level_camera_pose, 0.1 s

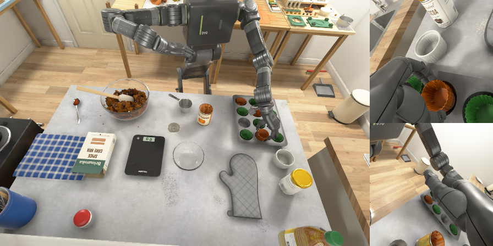R 0 562 754, 24 97 9, 90 -26 34, 0, tips 64 96 80, 23 81 105, 5 84 111, -13 78 106, -32 68 91. L 448 805 513, 0 100 0, -67 0 74, 53, tips 15 -12 124, 24 -80 125, 7 -80 125, -10 -40 62, -21 -39 56. Base. Camera 865, 3 82 57, 100 -4 0
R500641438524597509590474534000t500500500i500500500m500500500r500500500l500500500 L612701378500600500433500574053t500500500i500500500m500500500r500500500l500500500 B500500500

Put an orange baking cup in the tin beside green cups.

L612701378500600500433500574038t500494500i500502500m500503500r500500499l500500499
